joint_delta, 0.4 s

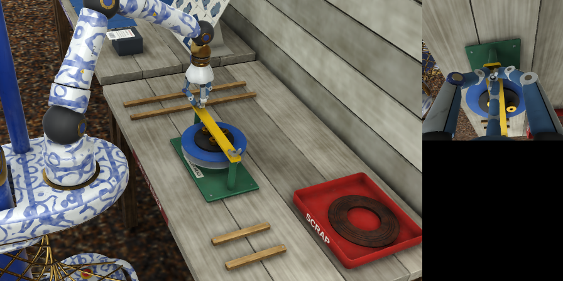R joints -51 33 -44 97 26 61 35, 509 152 160, 0 0 -100, 80 -60 0, 14, tips 0 -13 146, 12 8 146, -12 12 144. Torso joints 494. Base. Camera -40 -1127 1063, 34 72 -61, 92 -39 6

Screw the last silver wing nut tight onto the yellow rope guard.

R450525425506549512728486t500514493i486492491m504489497 B500500500
